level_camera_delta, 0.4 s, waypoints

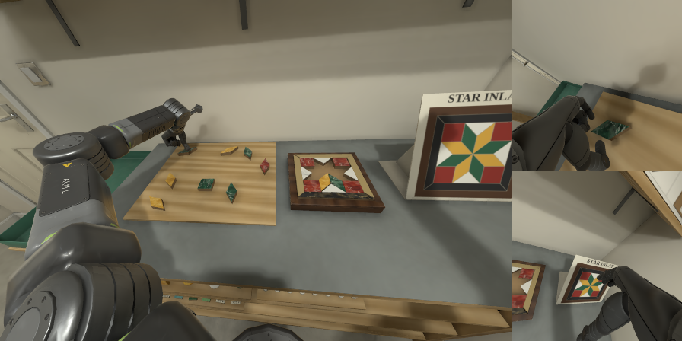R 410 63 279, 0 100 0, 58 0 81, 96, tips 15 -12 123, 21 106 124, 4 106 125, -13 107 122, -28 104 102. L -364 411 645, 0 100 0, 79 0 -62, 26, tips 16 -18 106, 16 -76 107, 6 -44 74, -10 -40 66, -21 -39 60. Base. Head 36 35. Camera 1292, -5 66 75, 100 8 0

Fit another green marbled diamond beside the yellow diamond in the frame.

R500500500 L510518510500500500499t500500500i500500500m500500500l500500500 B500500500
